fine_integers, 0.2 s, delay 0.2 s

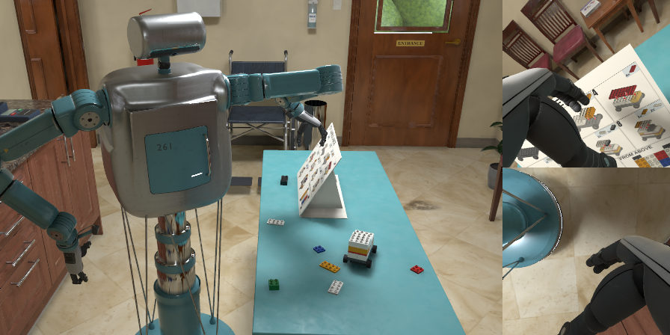R -3 -303 767, -73 41 -55, 45 -33 -83, 96, tips 15 -12 123, 21 106 124, 4 106 125. L -61 609 1003, 1 0 -100, -33 -94 0, 77, tips 15 -1 124, 21 -92 125, 4 -93 125. Base. Camera 1472 -440 1707, -82 42 -40, 46 89 0
-346,-30267,76666,-19585,-10603,6391,9600,1503,-1210,12305,2120,10569,12423,406,10636,12531,-6094,60919,100335,30968,-5231,201,7666,1489,-81,12388,2118,-9232,12507,392,-9261,12472,0,0,0

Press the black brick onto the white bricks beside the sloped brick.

-331,-30273,76658,-19583,-10603,6398,9600,1500,-1198,12309,2123,10560,12426,403,10630,12534,-16862,62377,96216,31319,2628,36,7653,1474,-94,12392,2114,-9298,12496,393,-9240,12471,2,-3,0
